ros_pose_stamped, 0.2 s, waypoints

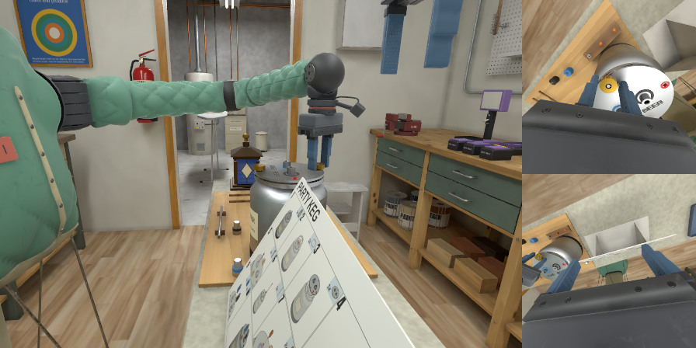R 766 -121 1223, 0 0 -100, 0 -100 0, 110. L 724 203 1017, 0 0 -100, -74 -67 0, 37. Base. Camera 598 -499 1189, -2 96 -27, 100 2 1
right_pose: {position: {x: 0.7660, y: -0.1211, z: 1.2234}, orientation: {x: 1.000, y: 0.000, z: -0.001, w: 0.001}}
right_gripper: {position: 0.1100}
left_pose: {position: {x: 0.7245, y: 0.2033, z: 1.0172}, orientation: {x: -0.914, y: 0.407, z: 0.001, w: 0.001}}
left_gripper: {position: 0.0372}
base: {forward: 0.0000, left: 0.0000, turn_left: 0.000}

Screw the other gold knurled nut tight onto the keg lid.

right_pose: {position: {x: 0.7659, y: -0.1209, z: 1.2238}, orientation: {x: 1.000, y: 0.000, z: -0.001, w: 0.000}}
left_pose: {position: {x: 0.7241, y: 0.2041, z: 1.0174}, orientation: {x: -0.990, y: 0.141, z: 0.002, w: -0.001}}
base: {forward: 0.0005, left: -0.0002, turn_left: 0.000}
